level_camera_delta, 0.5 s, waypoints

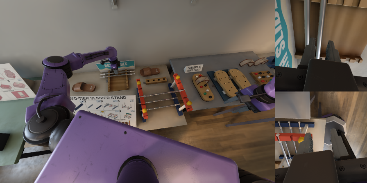R 460 430 139, 0 100 0, 36 0 -93, 40. L -190 665 542, 0 100 -1, 5 -1 -100, 26. Base. Head 17 63. Camera 752, 0 89 45, 100 0 0

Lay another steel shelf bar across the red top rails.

R500500500 L497557502501490500500 B500500500 E499500
